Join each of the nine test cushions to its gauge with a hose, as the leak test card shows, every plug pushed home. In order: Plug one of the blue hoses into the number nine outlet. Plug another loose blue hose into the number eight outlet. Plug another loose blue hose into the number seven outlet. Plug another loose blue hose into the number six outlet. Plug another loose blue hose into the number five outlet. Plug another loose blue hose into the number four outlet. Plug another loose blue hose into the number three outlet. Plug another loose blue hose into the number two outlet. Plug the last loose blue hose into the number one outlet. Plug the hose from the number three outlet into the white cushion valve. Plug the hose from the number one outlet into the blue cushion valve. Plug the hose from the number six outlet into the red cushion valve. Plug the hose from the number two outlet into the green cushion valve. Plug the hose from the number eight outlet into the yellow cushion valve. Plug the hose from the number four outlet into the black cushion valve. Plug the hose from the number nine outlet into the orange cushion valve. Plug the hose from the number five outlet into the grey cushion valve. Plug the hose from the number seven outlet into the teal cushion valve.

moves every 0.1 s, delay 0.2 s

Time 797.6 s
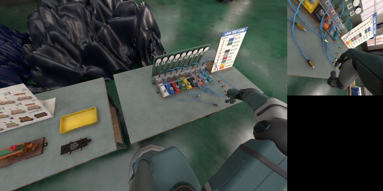C560 R664663335538591484518509598010t518529606i518564608m506543574e591569256 E570560

R500499500
R500495500e500495500
R500487500e500487500
R500479500e500480500
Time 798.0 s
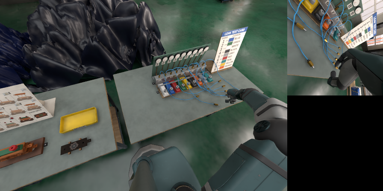C560 R664662335538591484518509598010t518529606i518564608m506543574e591569256 E570560

R500474499e499476499
R500473500e499476499
R500476500e500478500
R500478500e500478500
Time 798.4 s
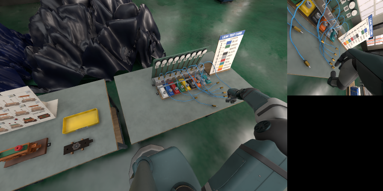C560 R664661335538591484518509598010t518529606i518564608m506543574e590568256 E570560

R500480499e500479500
R500484499e501482501
Re501489501
hold
